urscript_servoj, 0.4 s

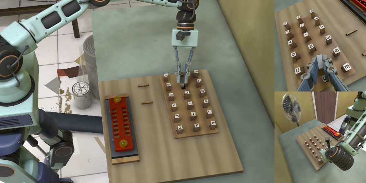R joints -36 79 -42 46 9 81 118, 627 82 72, -12 -59 -80, -98 21 -1, 14. Torso joints 409. Base. Camera 324 -823 1162, 9 62 -78, 99 -15 0
servoj([-0.6313, 1.3731, -0.7245, 0.7974, 0.1605, 1.4220, 2.0520])
rq_move(230)
set_torso([0.409])
set_base([0.000, 0.000, 0.0000])

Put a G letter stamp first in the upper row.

servoj([-0.6502, 1.2570, -0.7215, 0.9139, 0.1643, 1.3872, 2.0027])
rq_move(255)
